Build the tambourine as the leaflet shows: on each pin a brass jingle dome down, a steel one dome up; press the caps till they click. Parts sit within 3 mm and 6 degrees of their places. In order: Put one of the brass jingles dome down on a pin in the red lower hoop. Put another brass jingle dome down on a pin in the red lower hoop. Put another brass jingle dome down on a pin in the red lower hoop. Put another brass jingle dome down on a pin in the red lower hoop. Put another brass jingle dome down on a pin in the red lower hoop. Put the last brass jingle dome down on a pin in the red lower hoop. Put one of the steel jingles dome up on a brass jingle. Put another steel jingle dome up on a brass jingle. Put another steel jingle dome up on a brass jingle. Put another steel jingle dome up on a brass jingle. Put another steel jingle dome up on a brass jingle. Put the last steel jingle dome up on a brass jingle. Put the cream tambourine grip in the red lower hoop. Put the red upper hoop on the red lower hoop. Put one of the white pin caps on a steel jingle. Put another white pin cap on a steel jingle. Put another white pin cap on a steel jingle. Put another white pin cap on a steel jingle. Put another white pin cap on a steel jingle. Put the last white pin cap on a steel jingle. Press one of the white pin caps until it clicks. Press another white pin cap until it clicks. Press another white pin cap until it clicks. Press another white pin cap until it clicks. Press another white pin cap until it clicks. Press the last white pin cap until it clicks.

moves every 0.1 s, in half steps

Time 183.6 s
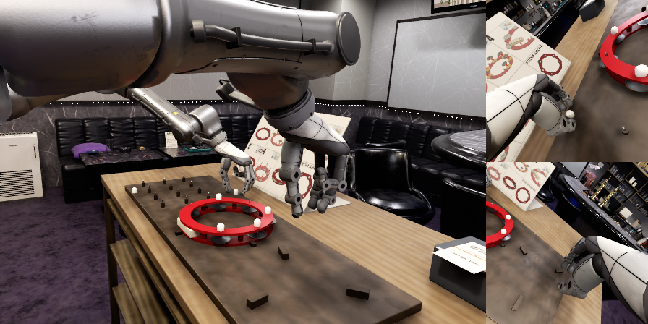C514 R525546377500600500580500560027t515529634i526573636m507572635r489543571e458496289 L496585513500600500401500515027t515471634i526428635m507428636r489456571e391502537

L496500501m500505500
Lt501495500i500505500m500506500
Lt501495500i500505500m500506500
Lt501495500i500505500m500506500
Lt501494500i500505500m500506500
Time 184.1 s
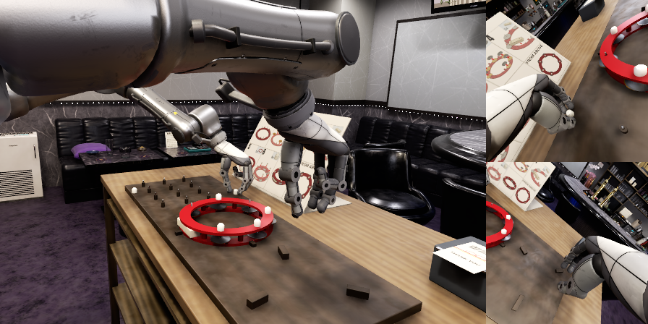C514 R525546377500600500580500560027t515529634i526573636m507572635r489543571e458496289 L496585513500600500401500514014t516467635i526436635m507437636r489456571e391502537

Lt501493500i500505500m500506500
Lt501492499i500505500m500506499
L500502500t502491499i500505500m500505500
Lt501493498i499502499m500501499
Lt502488497i499502499m500502499r500500499
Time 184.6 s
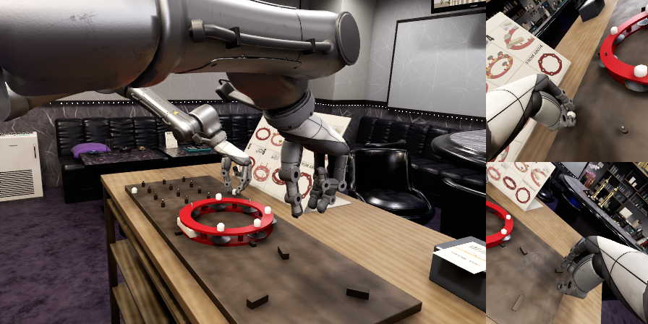C514 R525546377500600500580500560027t515529634i526573636m507572635r489543571e459496289 L496585513500600500401500514008t516466636i526441636m507443636r489456571e391502537

Lt502486496i499502498m500503497r500500497
L497494500t502487497i499504499m500504498
L499484498t501488497r500500497
L500466497t501490497i499506498m499505498r500500497
L500452493
